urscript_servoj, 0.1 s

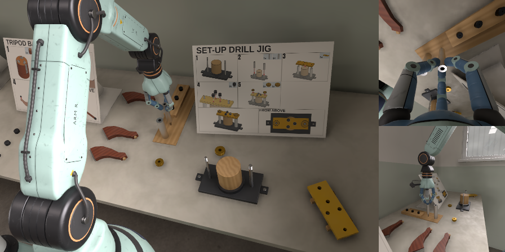R joints -4 35 100 -1 36 65, 494 41 106, 1 0 -100, 50 -86 1, 12, tips 0 -13 146, 13 7 146, -13 8 147. Torso joints 268. Base. Camera -183 -424 904, 57 33 -75, 31 -93 -17
servoj([-0.0783, 0.6052, 1.7488, -0.0195, 0.6322, 1.1372])
rq_move(233)
set_thumb([0.000, -0.013, 0.146])
set_index([0.013, 0.007, 0.146])
set_middle([-0.013, 0.008, 0.147])
set_torso([0.268])
set_base([0.000, 0.000, 0.0000])

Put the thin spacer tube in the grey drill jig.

servoj([-0.0747, 0.5441, 1.7634, -0.0213, 0.6699, 1.1432])
rq_move(255)
set_thumb([0.000, -0.005, 0.143])
set_index([0.005, 0.003, 0.142])
set_middle([-0.003, 0.001, 0.141])
